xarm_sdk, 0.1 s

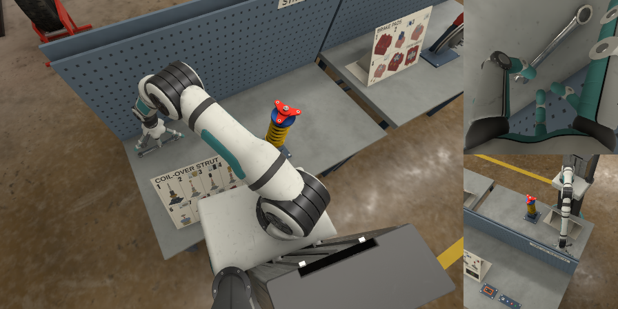R 627 338 85, 14 7 -99, 99 4 14, 34, tips 0 -25 133, 113 -37 129, 15 21 132, -15 20 133, -113 -37 129. Base. Head -19 64. Camera 2 169 982, 42 -15 -90, -32 -95 0
arm.set_servo_cartesian([627.4, 338.0, 84.7, 171.8, -3.6, 92.6])
arm.set_gripper_position(183)
arm.move_thumb(0.0, -24.6, 132.5)
arm.move_index(112.6, -36.6, 129.5)
arm.move_middle(14.9, 20.5, 132.5)
arm.move_ring(-14.7, 20.3, 132.8)
arm.move_little(-112.8, -36.6, 129.1)
base.move(0.0, 0.0, 0.0)
head.move(-18.8, 63.7)

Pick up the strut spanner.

arm.set_servo_cartesian([631.3, 356.2, 63.0, 176.6, -0.8, 101.5])
arm.set_gripper_position(184)
arm.move_thumb(0.0, -24.7, 132.5)
arm.move_index(111.8, -36.6, 129.9)
arm.move_middle(15.0, 20.6, 132.4)
arm.move_ring(-14.7, 20.4, 132.7)
arm.move_little(-112.9, -36.5, 129.0)
base.move(0.0, -0.1, 0.0)
